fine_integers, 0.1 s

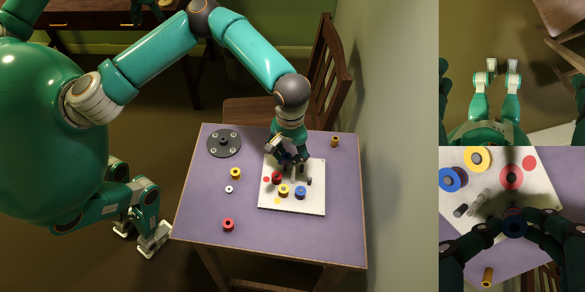R 297 -649 79, 0 0 -100, 7 100 0, 18, tips 0 -17 145, 12 18 146, -12 19 146. L 432 -77 208, 0 0 -100, 0 -100 0, 126, tips 0 75 145, 12 -74 147, -12 -74 147. Base. Camera -117 -849 768, 41 43 -80, 59 -79 -13
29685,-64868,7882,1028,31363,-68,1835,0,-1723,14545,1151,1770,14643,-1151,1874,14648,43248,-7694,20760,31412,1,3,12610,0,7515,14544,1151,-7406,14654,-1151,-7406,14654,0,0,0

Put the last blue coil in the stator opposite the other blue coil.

29574,-64905,7864,1014,31409,-23,353,0,-444,14047,1152,802,14342,-1152,804,14261,43247,-7689,20759,31411,4,0,12610,0,7515,14544,1152,-7406,14654,-1152,-7406,14654,9,-3,2
